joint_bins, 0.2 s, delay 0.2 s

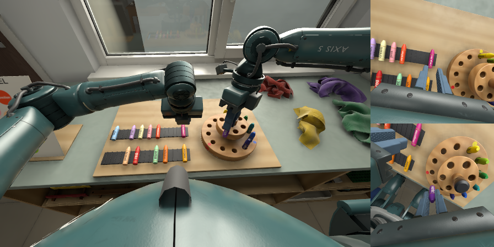R joints 108 46 -103 115 -68 83 24, 371 -148 159, -15 10 -98, 65 -74 -18, 14. L joints 78 15 -80 108 62 -98 86, 430 -14 115, 33 -4 -94, -5 -100 2, 21. Torso joints 284. Base. Head -3 49. Camera 107 -4 469, 66 -3 -75, -5 -100 0

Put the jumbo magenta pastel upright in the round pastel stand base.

132 136 119 145 110 124 161 21 125 122 126 102 145 129 116 50 130 128 128 128 128 128
